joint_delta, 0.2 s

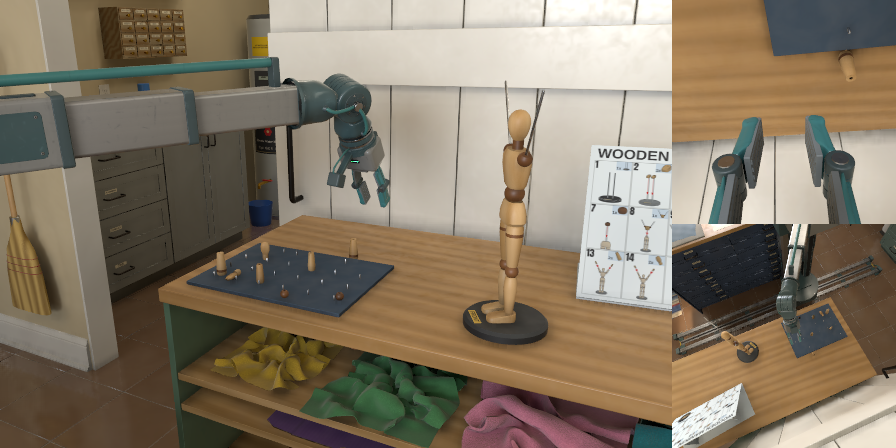R joints 33 92 153 153 15 -67 -32, 803 -419 174, 48 -3 -88, 6 100 0, 31. Torso joints 703. Base. Camera -230 -880 474, 84 45 -30, 46 -89 -2

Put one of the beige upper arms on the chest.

R463473506506499538514500 B500500500
